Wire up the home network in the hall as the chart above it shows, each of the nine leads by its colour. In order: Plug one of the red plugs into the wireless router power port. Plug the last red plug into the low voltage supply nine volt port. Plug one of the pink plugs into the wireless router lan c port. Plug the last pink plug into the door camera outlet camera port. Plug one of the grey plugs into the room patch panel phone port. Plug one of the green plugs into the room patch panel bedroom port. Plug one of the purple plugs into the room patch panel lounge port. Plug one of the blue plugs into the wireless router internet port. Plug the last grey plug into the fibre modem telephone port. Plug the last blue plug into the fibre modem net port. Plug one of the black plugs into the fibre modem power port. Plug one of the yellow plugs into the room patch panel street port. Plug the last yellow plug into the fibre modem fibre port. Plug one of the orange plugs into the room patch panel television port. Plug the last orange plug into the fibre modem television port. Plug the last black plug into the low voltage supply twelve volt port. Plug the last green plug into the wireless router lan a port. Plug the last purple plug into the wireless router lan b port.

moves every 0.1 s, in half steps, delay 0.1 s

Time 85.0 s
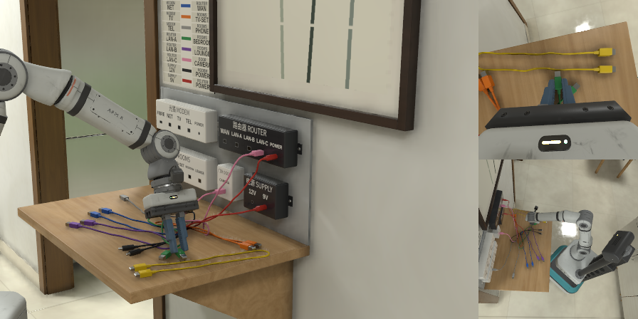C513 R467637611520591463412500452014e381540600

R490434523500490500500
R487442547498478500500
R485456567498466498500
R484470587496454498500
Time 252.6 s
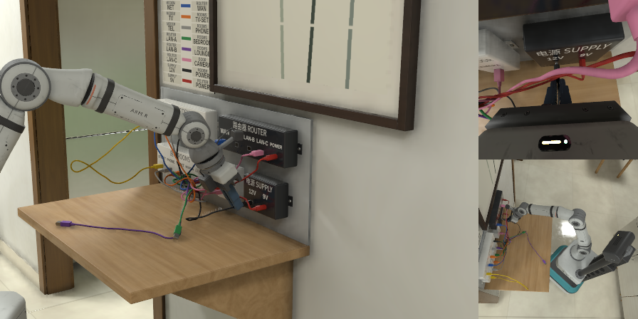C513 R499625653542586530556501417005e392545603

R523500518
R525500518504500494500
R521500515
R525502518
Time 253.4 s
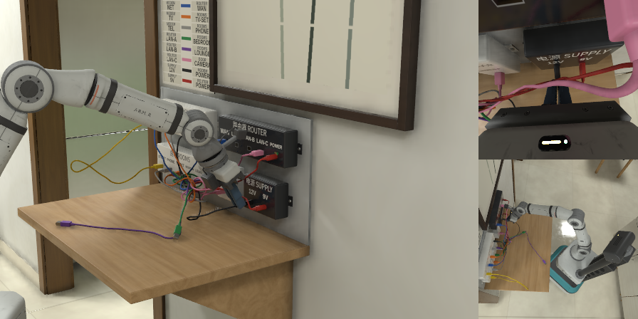C513 R500625653541586529556501417005e394546604

hold
hold
hold
hold
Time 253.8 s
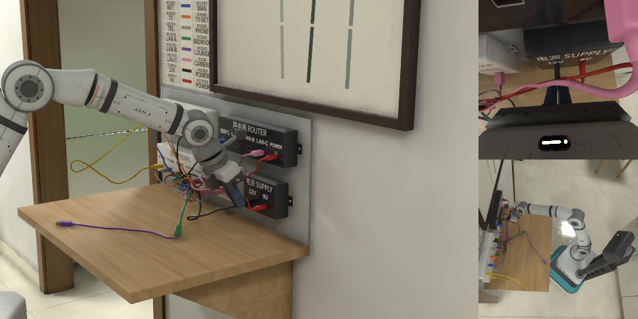C513 R500625653541586529556501417005e394546603

hold
R504506502500500500514
R502506502
hold
hold
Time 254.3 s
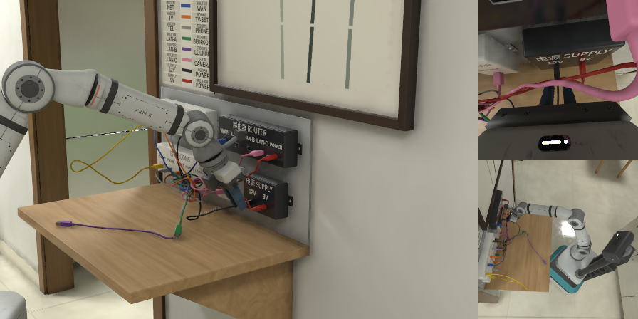C513 R500626654541586529556501417019e394546603

hold
R500498500
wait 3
R483490487500500500509
R466482474
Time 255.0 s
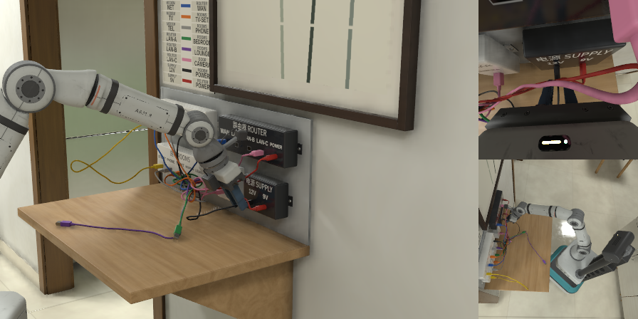C513 R501626654541586529556501417019e394546604

R448476464
R444482462
R442484462498506502500
R444488464498514504500
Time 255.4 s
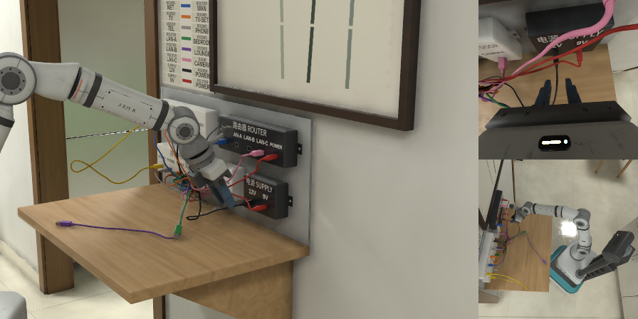C513 R491622647541586529556501417028e385541599

R460492475496526504500
R477496482494538506500
R487498487493548510500
R485498485493556512500
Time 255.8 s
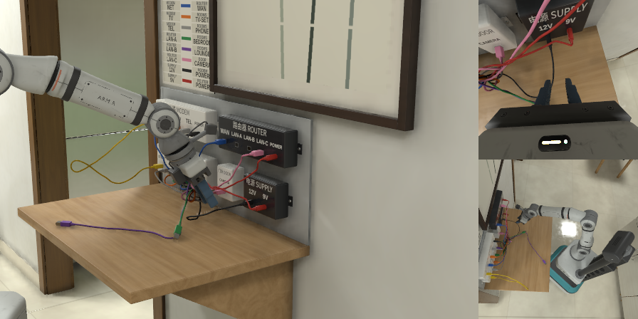C513 R483620641543588519541500409028e376538597

R481496485495562512500
R479496485495568514500
R477496482497570516500
R473498484499572516500
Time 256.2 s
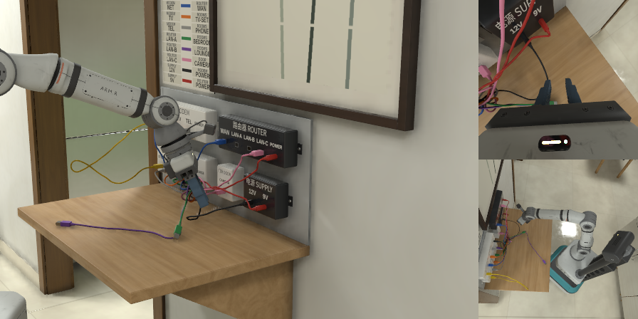C513 R479619638539592497499498400028e376538600

R473498486501572516500
R471500488501572516500
R473504490503570514500
R470504494505570514500
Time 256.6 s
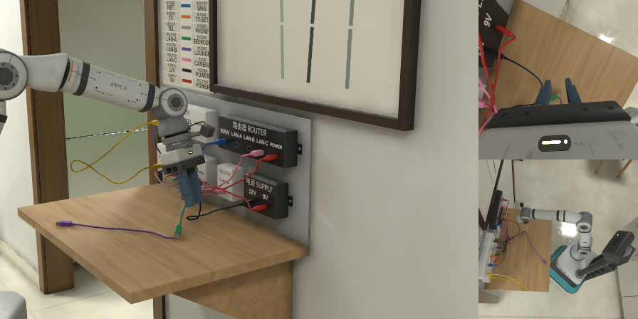C513 R474619635522595480450494413028e381540603

R472506496507572515500
R474510500509572513500
R478514504511570511500
R481514507511566509500
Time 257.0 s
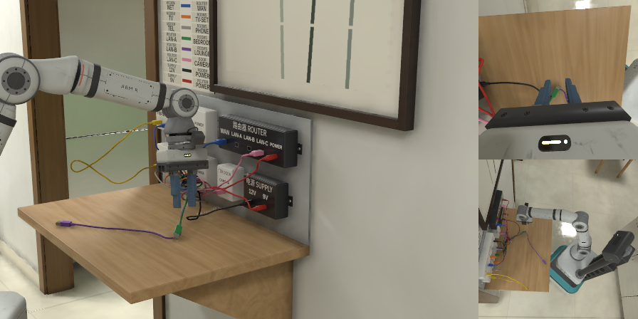C513 R468620634502598478415490448028e386543605

R485516507512560507500
R487514507510554507500
R491512507510548505500
R495514510508540503500
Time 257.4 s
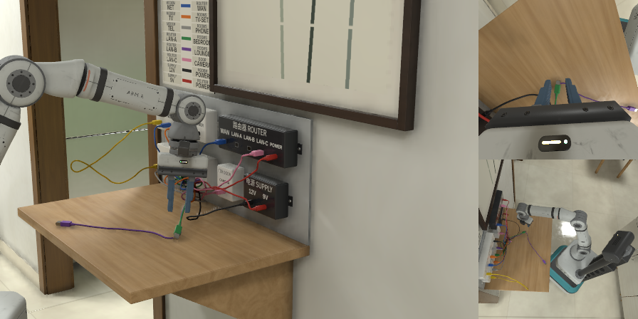C513 R464623636489599488401488489028e389544604

R493524514506524500500
R493530516
R495524512
R498510504500500500500
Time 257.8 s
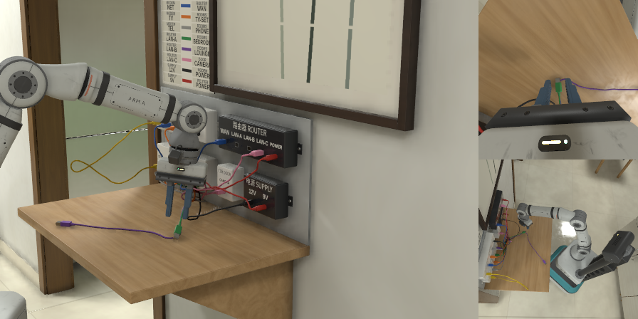C513 R463628638486599494401487508028e390544604

R500500500
hold
hold
hold
R503506514501498512496
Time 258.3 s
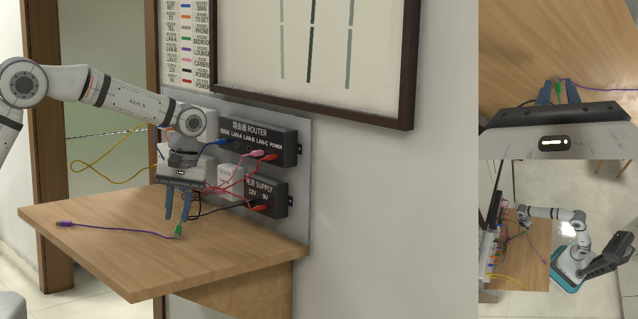C513 R463629639486599494401487508028e390544605

R506516528502496522500
R506530532504496522500
R498532528503496516500
R495528518501498510500
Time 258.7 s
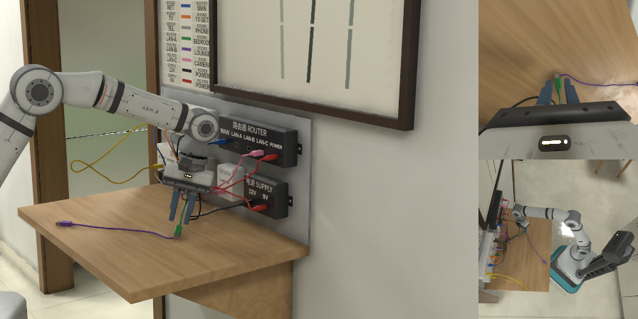C513 R464632643475597495403475506024e397549608

R495526512
R496514502
hold
hold
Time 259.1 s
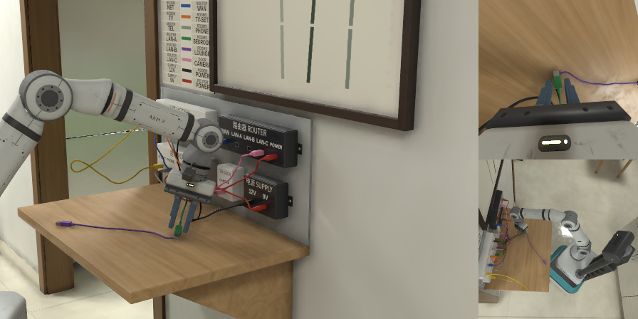C513 R463637646471596496404471505024e400552610

R500500500
R500500500500500500476
hold
hold
hold
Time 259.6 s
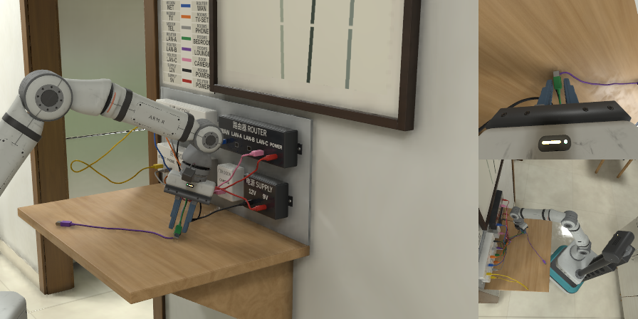C513 R463637646471596496404471505017e400552610

hold
hold
R498496500
R494478498
R492460495500498500500
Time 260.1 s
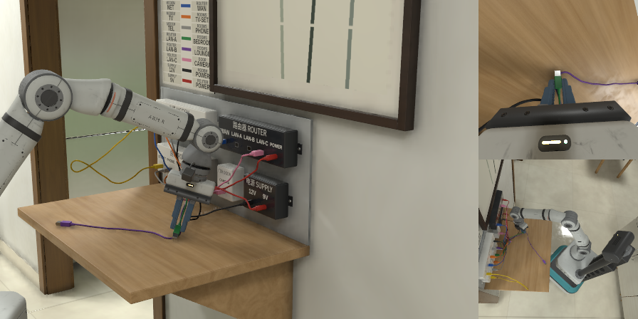C513 R463637646471596496404471505014e400552610

R492454493498484498500
R495462492494470496500
R496464494490458493500
R500462494491450491500
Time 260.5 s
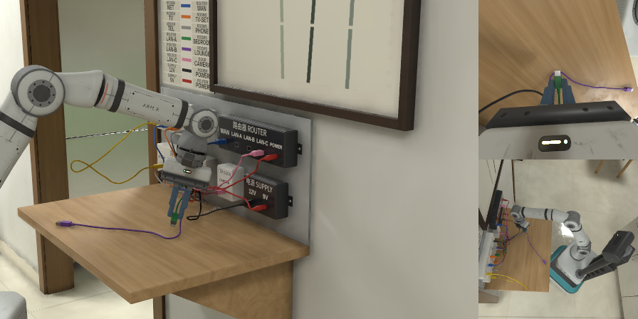C513 R461628644474596490404473492014e397549609

R502458494491444489500
R504454496491438489500
R508452499491434487500
R514450503491432485500
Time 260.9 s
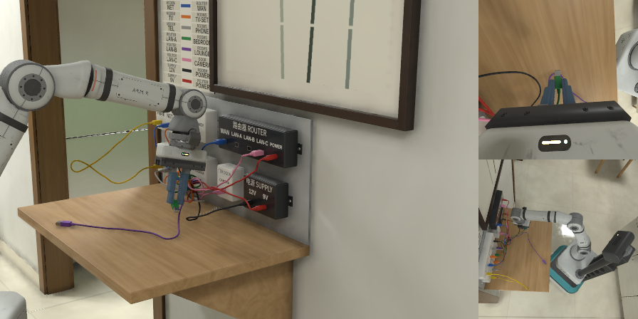C513 R462619643489596475414478454014e391546611

R516448505493430481500
R519448509495430482500
R523448514497430482500
R527450518499430482500
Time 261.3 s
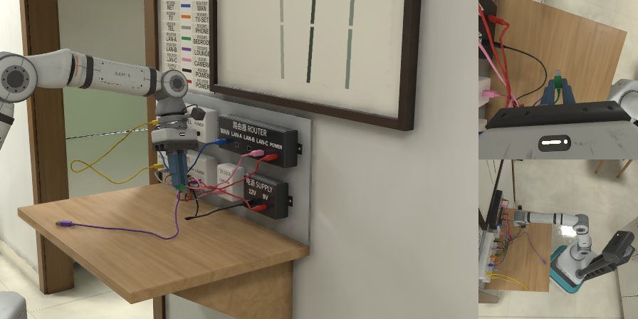C513 R466609645514595472444484419014e382542609

R529452520503430482500
R530452524505430482500
R532456526505430484500
R532458530507432484500
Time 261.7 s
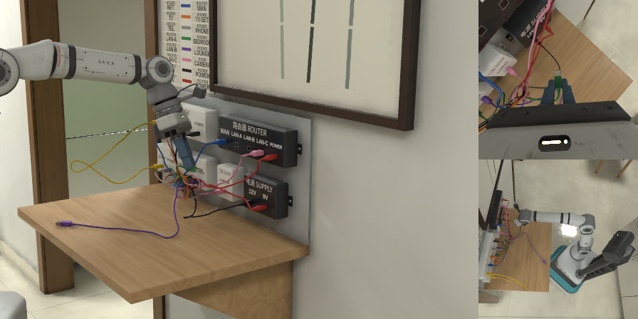C513 R472599650537592488489491401014e375538605

R534464532509434487500
R532470532511438487500
R532480532511444489500
R530486530511450493500
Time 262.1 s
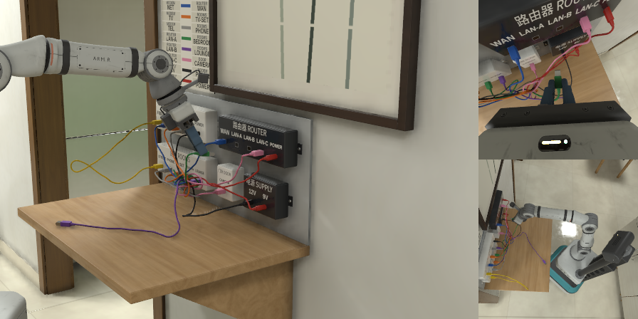C513 R479593656546588513534496406014e372537601

R532492530508460495500
R534494530508472497500
R536498531504484498500
R534502526
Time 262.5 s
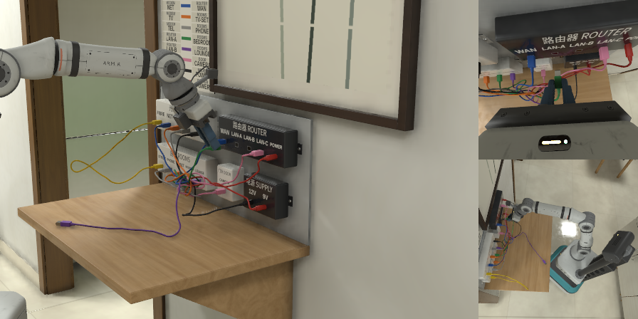C513 R485591663543585530557500418014e377539601

R521502517
hold
hold
hold
